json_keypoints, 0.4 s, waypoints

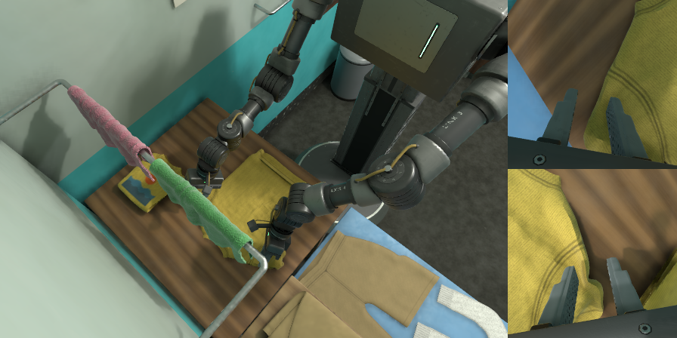R 678 -236 820, 49 -1 -87, 74 -51 43, 32. L 676 59 818, 56 2 -83, -70 -53 -49, 32. Base. Camera 854 218 1882, -32 -33 -89, -68 73 -2
{"right": {"points": [618.8, -234.5, 924.7, 658.7, -222.7, 809.1, 697.3, -249.4, 831.5]}, "left": {"points": [608.4, 56.4, 916.9, 657.6, 45.4, 804.9, 693.9, 72.8, 830.3]}, "base": [0.0, 0.0, 0.000]}

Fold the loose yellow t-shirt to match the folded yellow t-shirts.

{"right": {"points": [587.3, -218.1, 965.2, 622.9, -199.4, 849.2, 659.0, -232.5, 866.6]}, "left": {"points": [596.6, 69.1, 954.9, 643.7, 54.9, 842.3, 676.1, 89.8, 863.6]}}
